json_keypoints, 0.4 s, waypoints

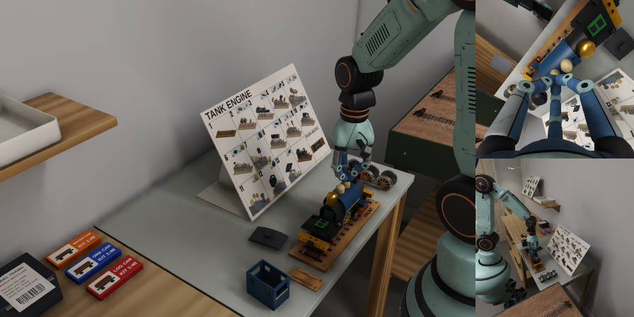R 199 -209 149, 0 0 -100, 99 -14 0, 0, tips 0 -5 147, 6 5 146, -5 5 146. Base. Camera 191 708 744, 24 -82 -52, -96 -26 -3
{"arm": {"points": [198.4, -208.7, 269.5, 188.6, -207.4, 149.4, 208.4, -210.3, 149.5], "thumb": [0.0, -5.1, 147.0], "index": [6.0, 4.9, 146.4], "middle": [-5.3, 5.3, 146.5]}, "base": [0.0, 0.0, 0.000]}

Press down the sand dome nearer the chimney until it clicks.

{"arm": {"points": [202.4, -203.2, 289.5, 192.1, -201.4, 169.5, 211.9, -204.1, 169.4], "thumb": [0.0, 1.3, 143.3], "index": [-1.0, -0.3, 142.3], "middle": [1.7, -1.1, 142.4]}, "base": [-0.3, 0.7, 0.000]}
